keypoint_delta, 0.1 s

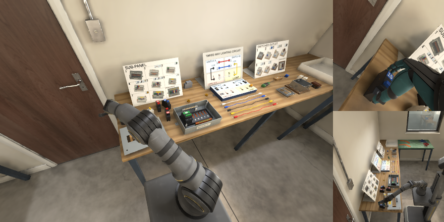R -298 623 532, 0 100 0, -12 0 99, 72, tips 13 -3 105, 18 81 105, 3 82 105. Base. Camera 682, 0 74 68, 100 0 0

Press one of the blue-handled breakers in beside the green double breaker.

R500500500498500517502500483t500511500i500489500m500489500
